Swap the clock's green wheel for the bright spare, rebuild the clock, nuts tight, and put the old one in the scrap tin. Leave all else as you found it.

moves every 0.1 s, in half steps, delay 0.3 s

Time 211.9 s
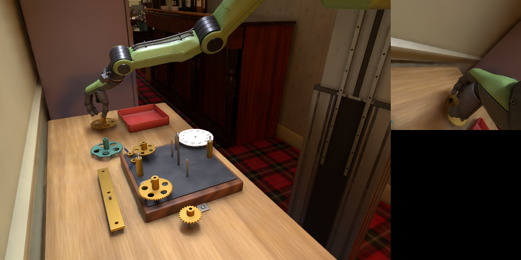C527 R415586461495600502410495544027t515526624i524568625m506568625r490540566e510521467

R500502514
R499500506500502500500
hold
hold
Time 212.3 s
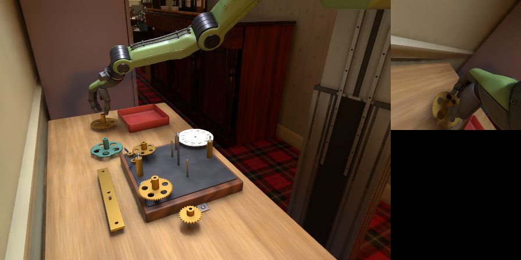C527 R414587470495600502415495552027t515526624i524568625m506568625r490540566e508519468

R502506502500498500500
R501514504500496500500
R501520504500494500500
R500522502500494500500
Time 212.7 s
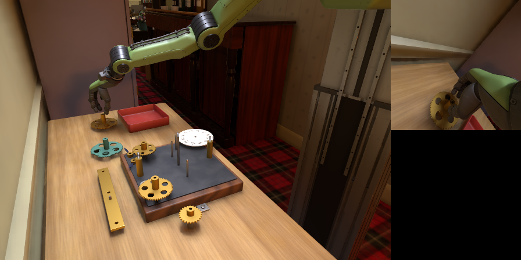C527 R414587470496600502415495553027t515526624i524568625m506568625r490540566e508519468

R500520500500494500500
R500516500500494500500
hold
R502502500
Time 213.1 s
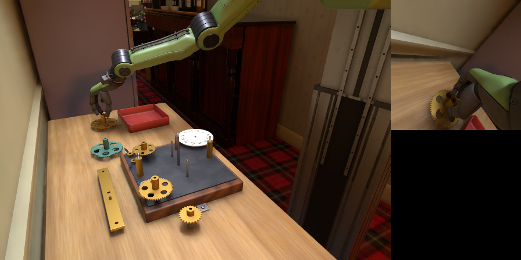C527 R414591471495600503413495550027t515526624i524568625m506568625r490540566e507519467

hold
hold
R498500500
R498502502
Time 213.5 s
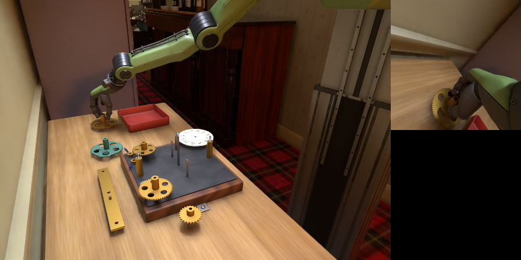C527 R414593471495600503412495547027t515526624i524568625m506568625r490540566e507519466

hold
hold
hold
Rt500504500i500496500m500496500
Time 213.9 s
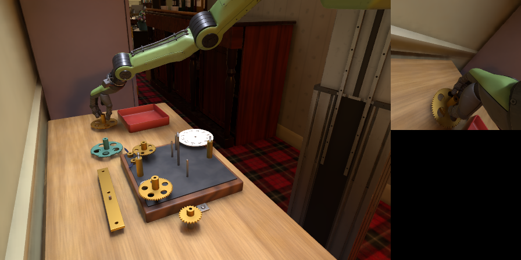C527 R414593471495600502412495547027t515526624i524568625m506568625r490540566e507519466

Rt500505500i500495500
Ri500495500m500495500
Rt500504500i500495500m500495500
Rt500504500i500495500m500495500
Rt500504500i500495500m500495500
